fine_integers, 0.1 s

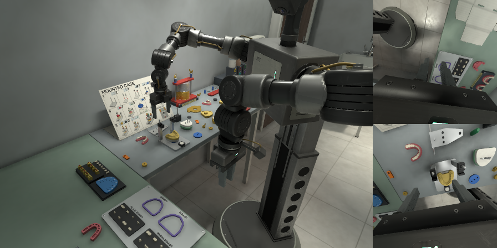R 547 -236 187, 1 -1 -100, -84 -54 0, 83. L 431 370 251, 0 0 -100, 84 54 0, 28. Base. Camera 669 870 755, -19 -85 -50, -97 22 0
54690,-23621,18664,27528,-15019,168,8263,43052,36977,25140,-15014,-27568,-8,2835,0,0,0

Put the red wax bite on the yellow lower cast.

54691,-23638,18633,27509,-15012,163,8263,43054,36964,25141,-15013,-27567,-11,2835,-1019,0,0
